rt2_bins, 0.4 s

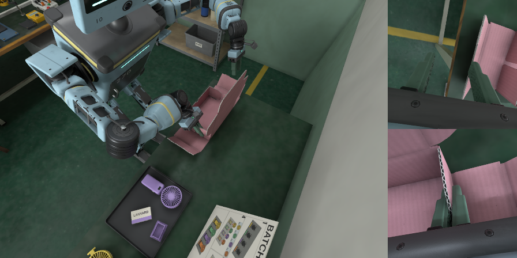R 529 -24 810, 66 0 -75, -1 -100 0, 3. L 494 377 878, 28 -16 -95, -2 -99 16, 50. Base. Camera 723 -425 1596, -26 44 -86, 84 55 2

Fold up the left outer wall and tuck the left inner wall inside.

0 128 128 128 128 128 128 245 132 138 83 100 129 129 139 128 128 128
